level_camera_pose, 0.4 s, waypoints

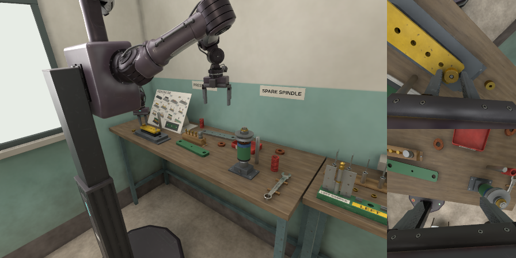R 94 243 929, 0 100 0, 87 0 -49, 110. L -404 477 1359, 0 100 0, -99 0 15, 35. Base. Camera 561, -3 37 93, 100 8 0
R523561482500600500587500451110 L399619590500600500401500515035 B500500500

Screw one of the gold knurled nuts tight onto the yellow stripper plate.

L399619590500600500400500510015
